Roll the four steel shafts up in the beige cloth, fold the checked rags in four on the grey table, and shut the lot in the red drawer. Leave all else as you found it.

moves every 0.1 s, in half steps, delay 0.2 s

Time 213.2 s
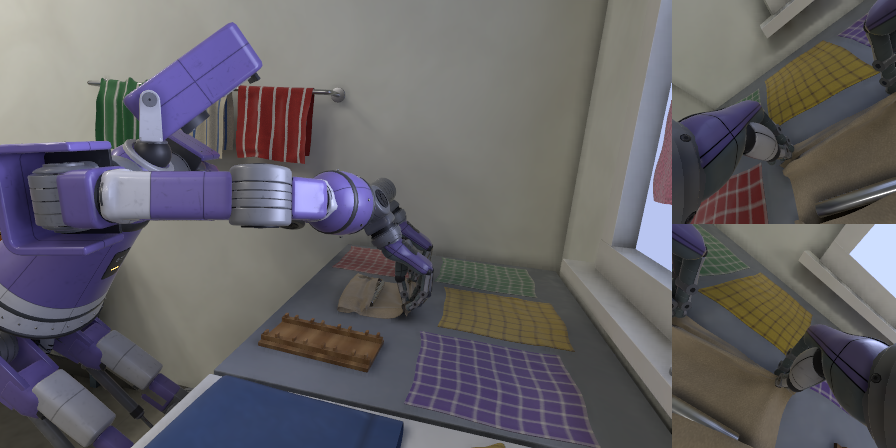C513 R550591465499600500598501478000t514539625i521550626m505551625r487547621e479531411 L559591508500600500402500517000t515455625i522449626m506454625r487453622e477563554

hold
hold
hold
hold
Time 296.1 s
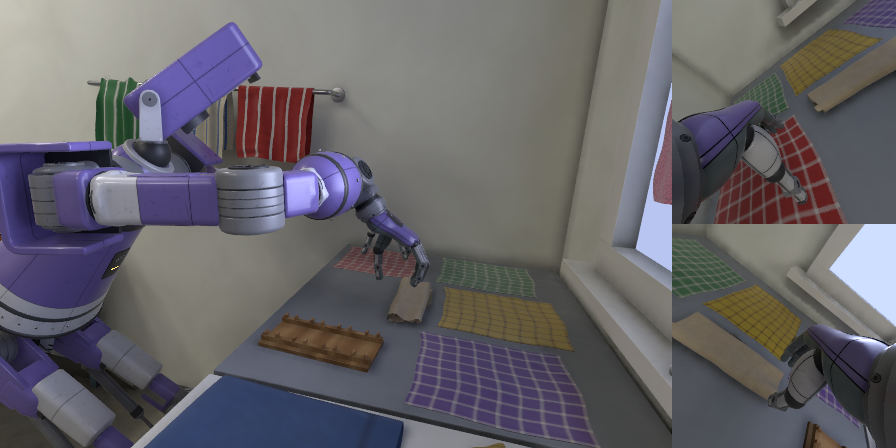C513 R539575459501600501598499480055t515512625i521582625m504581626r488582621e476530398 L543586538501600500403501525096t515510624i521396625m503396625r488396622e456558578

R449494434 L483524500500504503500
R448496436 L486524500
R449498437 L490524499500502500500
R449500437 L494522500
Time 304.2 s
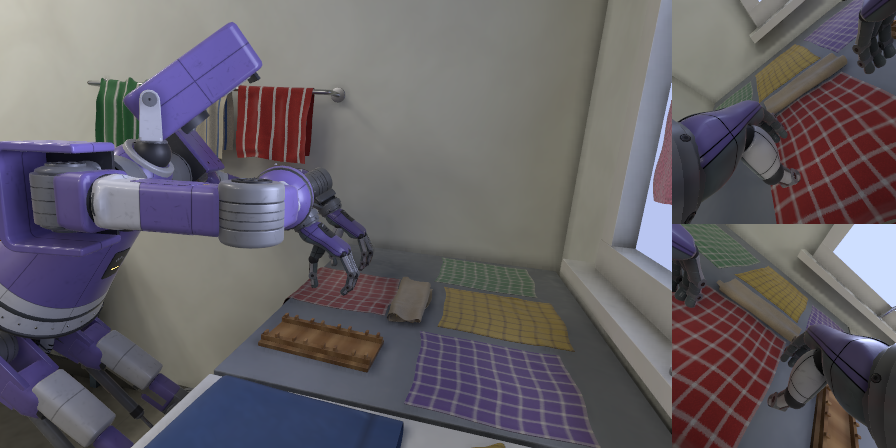C513 R508587473500600500597500474055t515512625i521582625m504581626r488582621e478536405 L519588518500600500404500527055t515488625i521419626m504418625r488417622e449560582

R503518523 L506514520
R502520518 L505516515
R499520510 L502520510
R500520506 L501520504
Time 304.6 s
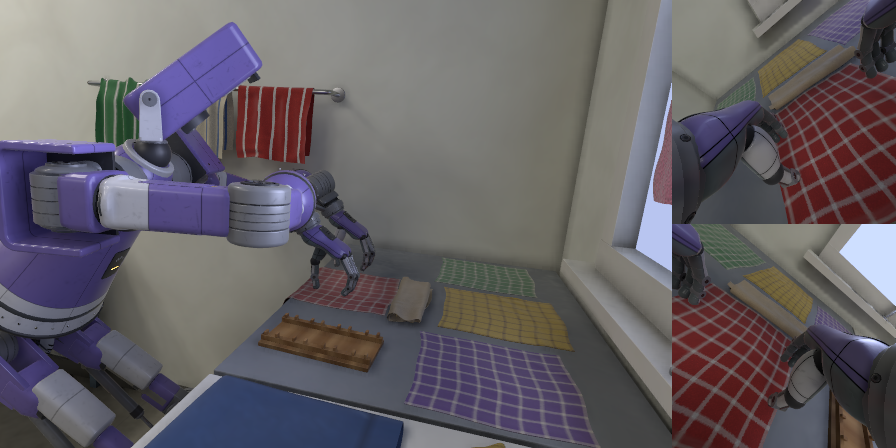C513 R509590479500600499596500474055t515512625i521582625m504581626r488582621e479538410 L521590523500600500404500527055t515488625i521419626m504418625r488417622e446559584

R501518501 L501518501
R500518500 L500516500
R500514500 L500514500
R500510500 L500510500
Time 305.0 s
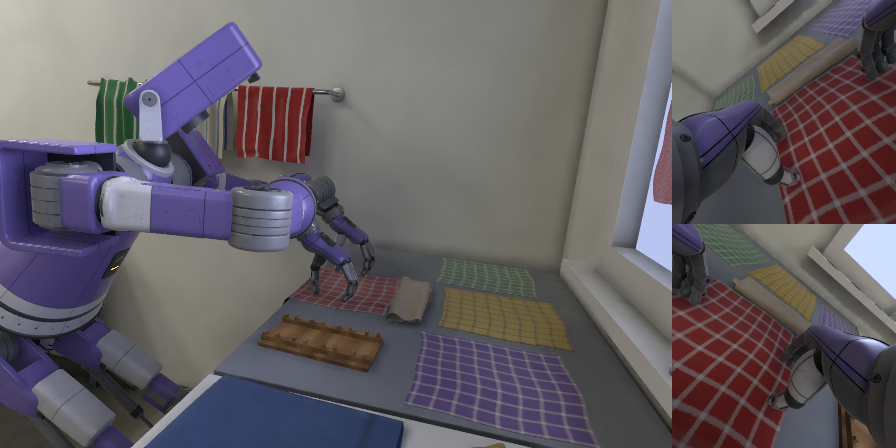C513 R509594480500600499596500474055t515512625i521582625m504581626r488582621e479540411 L521594524500600500404500527055t515488625i521419626m504418625r488417622e445559584

R500506500 L500508500
R500506500
R500508500m501501500 Li500499500
Rt500500499 L500508500
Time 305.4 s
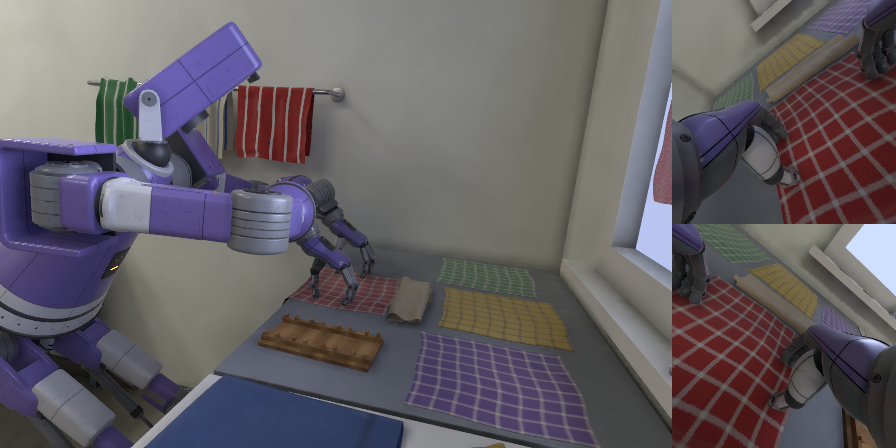C513 R509596480500600500596500474055t515512625i521582625m504581625r488582621e479541411 L521595524501600500404501527055t515488625i521419625m504418625r488417622e445559584

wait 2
R500506500
Rt500503500i500497500m500498500r500497500 Lt500497500i500502500m500503500r500503500
Rt500506500i500495500m500496500r500495500 Lt500495500i500505500m500505500r500505500
Rr500495500 Lr500505500
Ri500495500m500496500r500495500 Lt500495500i500505500m500505500r500505500
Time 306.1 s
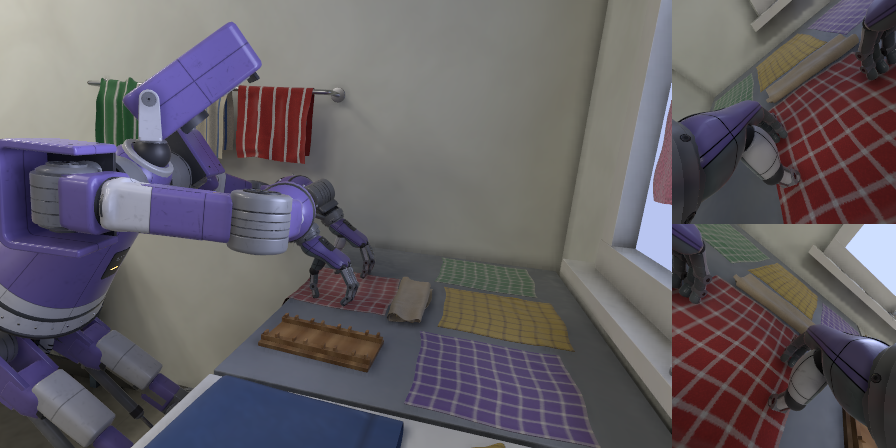C513 R509596480500600499596499474054t515512624i521581625m504581625r488581621e479541411 L521595524501600500404501527054t515488625i521419625m504419625r488419622e445560584

Rt500504500i500495500m500496500r500495500 Lt500495500i500505500m500505500r500505500
Rt500504500i500495500m500496500r500495500 Li500505500m500505500r500506500
Rt500504500i500495500m500496500r500495500 Lt500496500i500505500m500505500r500506500
Ri500495500m500496500r500495500 Lt500495500i500505500m500505500r500506500
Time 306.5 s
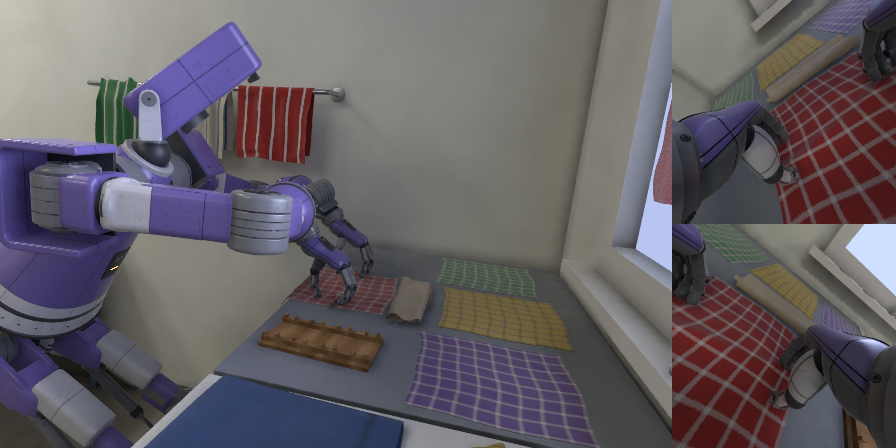C513 R509596480500600500596499474044t515517624i521576625m504576625r488574621e479541411 L521595524501600500404501527044t515484625i521425625m504426625r488425622e445560584

Rt500504500i500495500m500496500r500495500 Lt500495500i500505500m500505500r500506500
Ri500495500m500496500r500495500 Lt500494500i500505500m500505500r500506500
Rt500504500i500495500m500496500r500495500 Lt500494500i500505500m500505500r500506500
Rt500504500i500495500m500496500r500495500 Lt500494500i500505500m500505500r500506500
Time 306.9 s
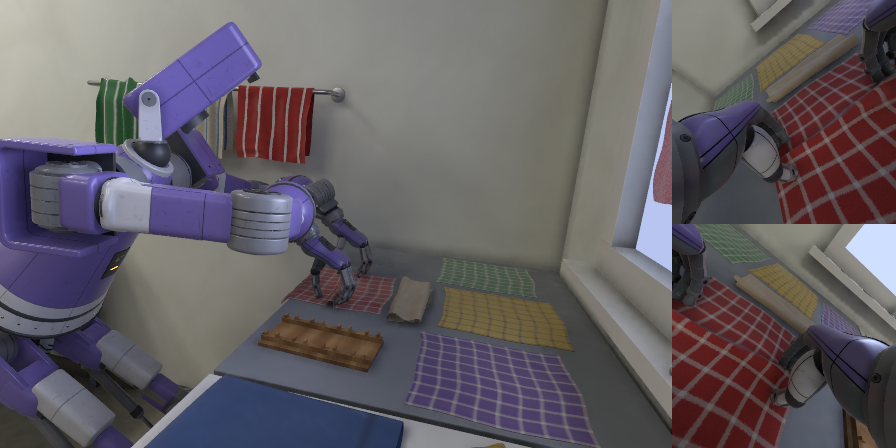C513 R509596480500600500596499474036t515520624i521571625m504571625r488568621e479541411 L521595524501600500404501527035t515481625i521430625m504432625r488433622e445560584

Ri500495500m500496500r500495500 Lt501493500i500505500m500505500r500506500
Rt500504500i500495500m500496500r500495500 Lt501493499i500505500m500505500r500506500
Rt500504500i500495500m500496500r500495500 Lt501492499i500505500m500505500r500506499
Rt500504500i500495500m500496500r500495500 Lt500493500i500505500m500505500r500506499
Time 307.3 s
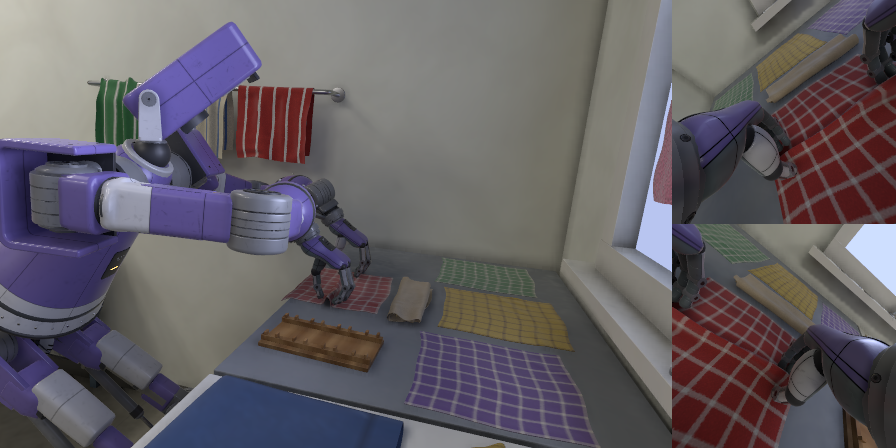C513 R509596480500600500596499474027t515523624i521565625m504565625r488561621e479541411 L521595524501600500404500527025t515477625i521436625m504438625r488440622e445560584

Rt500504500i500495500m500496500r500495500 Lt500495500i500505500m500505500r500506500
Rt500504500i500495500m500496500r500495500 Lt500495500i500505500m500505500
Rt500505500i500495500m500496500r500495500 Lt500494500i500505500m500505500r500505500
Rt500505500i500495500m500496500r500495500 Lt500494500i500505500m500505500r500505500
